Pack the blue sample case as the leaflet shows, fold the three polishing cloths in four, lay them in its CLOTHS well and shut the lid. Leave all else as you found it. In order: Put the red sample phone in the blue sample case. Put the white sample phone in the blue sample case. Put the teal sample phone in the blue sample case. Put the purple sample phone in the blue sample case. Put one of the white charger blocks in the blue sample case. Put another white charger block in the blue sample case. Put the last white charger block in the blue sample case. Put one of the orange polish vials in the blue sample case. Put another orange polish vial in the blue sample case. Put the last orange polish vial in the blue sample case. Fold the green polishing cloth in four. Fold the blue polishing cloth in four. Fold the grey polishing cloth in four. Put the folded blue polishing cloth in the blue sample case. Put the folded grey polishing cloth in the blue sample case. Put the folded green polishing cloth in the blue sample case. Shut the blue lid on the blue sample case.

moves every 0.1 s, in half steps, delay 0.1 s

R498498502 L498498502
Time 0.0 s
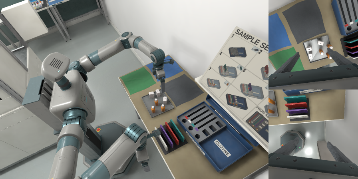C550 R473712313500600500519500402128e410638256 L505726440500600500519500402128e455668508

B502499506
B509498520
B516496538
B522495550
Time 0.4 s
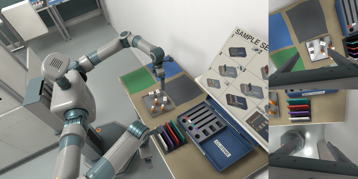C550 R478711318500600501523500403128e416638257 L506725446500600500523500403128e454668510

B524495555
B522496551
B517497540
B509498522
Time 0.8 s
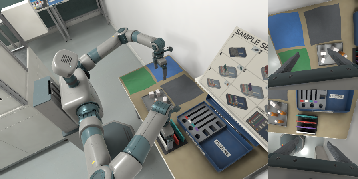C550 R502712340499600500538500407128e448638269 L508727470499600500538500408128e446668525

hold
hold
hold
hold
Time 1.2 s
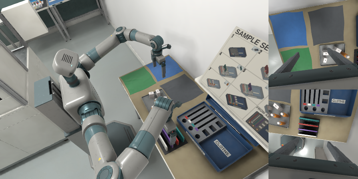C550 R503712342500600500540500408128e455638273 L507725473500600500540500408128e443668529

hold
R498498502
hold
hold
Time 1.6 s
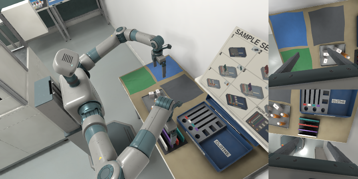C550 R504712343500600500540500408128e455638273 L508726474500600500540500408128e443668529

hold
hold
hold
R498492502 L498494502
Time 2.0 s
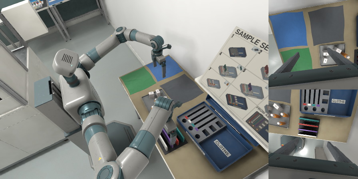C550 R504712342500600500540500408128e455638273 L507726473500600500540500408128e443668529

R496480500e504482502 L496480500e502484498
R496462500e504464502 L496462500e502466498
R496446500e504448502 L496444500e502450496
R496434500e502440504 L496434502e502444496
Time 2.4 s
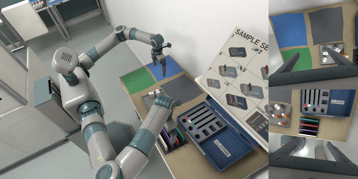C550 R504708342500600500540500408128e455635273 L507722473500600500540500408128e443665529

R498434502e502440504 L498436502e502444496
R498438502e502442504 L498440502e502446496
R498446502e504446504 L498446502e502450496
R496450500e504448504 L498450500e502452496
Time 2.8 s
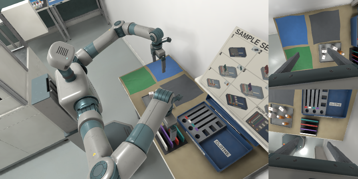C550 R504696343500600500540500408128e455623273 L507710473500600500540500408128e443653528

R496452500e504450502 L496452500e502454498
R496460500e506452502 L496460500e502458498
Re508468502
hold
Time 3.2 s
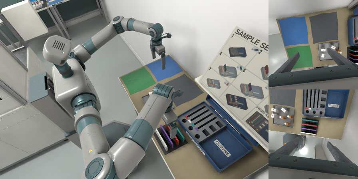C550 R504690342500600500540500408128e455617273 L507704473500600500540500408128e443647528

R498496502 L498498502
hold
hold
hold
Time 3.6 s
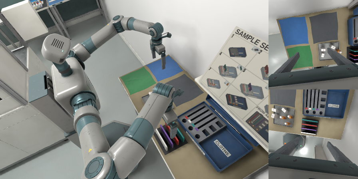C550 R504689342500600500540500408128e455615273 L508704473500600500540500408128e443646529

hold
hold
R498498500502504500500
R502502496504510500500
R504504494506516500500e503526488
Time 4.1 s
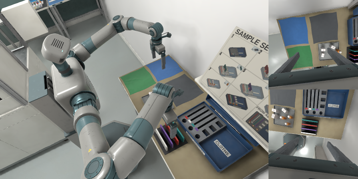C550 R504689342500600501539501408128e455616272 L507704473500600500540500408128e443645529

R508508490510524503500
R513514487512530505500e503552476
R515520485514538507500e503564472
R517526483516544509500e504578470
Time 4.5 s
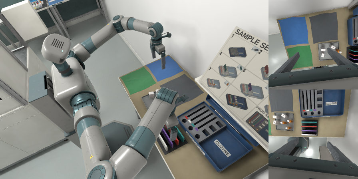C550 R506691341498600507525507403128e455622269 L507704473500600500540500408128e443646529

R519530485519550511500e502588470
R519536485521554513500e501596472
R519544487521558517500e501604474
R520550491521560521500e509614482
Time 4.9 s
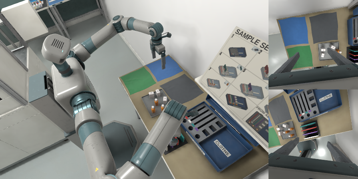C550 R510697338495598520494519402128e455637263 L507704473500600500540500408128e443646529

R518556497521560525500e507620486
R518562505521558527500e506622492
R513566511520556531500e510620503
R511568519520554533500e513620513
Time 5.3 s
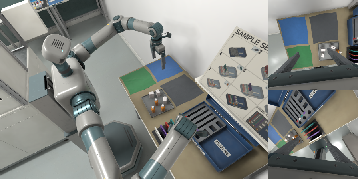C550 R514707338490593535457528414128e456659261 L508704473500600500540500408128e443646529

R509568524518552535500e515620521
R506568532516548537500e515616527
R504566538514544537500e516614533
R504560542512538537500e518608539
